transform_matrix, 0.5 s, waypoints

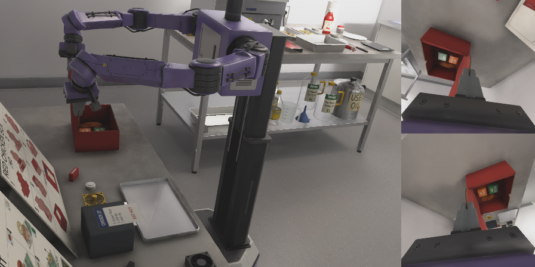R 620 -135 1022, 9 49 -87, -98 21 2, 2. L 629 180 1020, 6 -49 -87, 99 16 -2, 2. Base. Camera 755 1462 1603, -36 -82 -44, -93 34 13
right matrix: -0.191 -0.977 0.090 0.620 -0.847 0.210 0.488 -0.135 -0.496 0.017 -0.868 1.022; gripper: 0.002
left matrix: -0.152 0.986 0.064 0.629 0.858 0.164 -0.487 0.180 -0.491 -0.019 -0.871 1.020; gripper: 0.002
base: 0.000 0.000 0.000

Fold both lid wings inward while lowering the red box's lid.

right matrix: -0.635 -0.628 0.451 0.580 -0.544 0.777 0.317 -0.115 -0.549 -0.043 -0.834 1.018; gripper: 0.000
left matrix: -0.609 0.666 0.430 0.588 0.581 0.744 -0.330 0.163 -0.540 0.048 -0.841 1.015; gripper: 0.000
